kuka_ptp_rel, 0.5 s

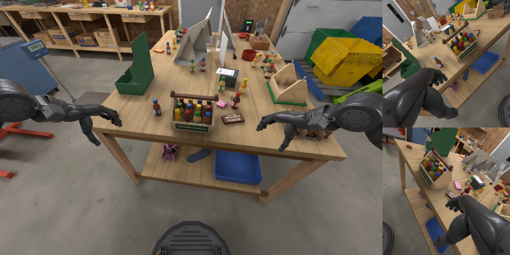R joints 34 77 -25 123 84 -64 17, 397 -281 984, -7 16 -98, 91 42 1, 86, tips 15 -3 125, 21 97 126, 4 97 125, -12 98 122, -28 98 106. L joints 48 79 -34 123 88 -66 19, 396 278 1016, -7 -15 -99, -91 42 0, 76, tips 15 -1 124, 22 -92 125, 4 -92 125, -12 -93 122, -28 -94 108. Torso joints 292. Base. Head 0 46. Camera 90 -2 1380, 67 0 -75, 0 -100 0

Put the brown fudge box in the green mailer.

R: PTP_REL {A1 -0.09, A2 0.13, A3 0.04, A4 0.04, A5 0.07, A6 0.12, A7 -0.02}
R: GRIP(85.3)
L: PTP_REL {A1 0.01, A2 0.03, A3 0.01, A4 0.08, A5 -0.01, A6 0.00, A7 0.06}
L: GRIP(75.8)
SET_base({forward 19.2, left -125.4, turn_left 6.44})
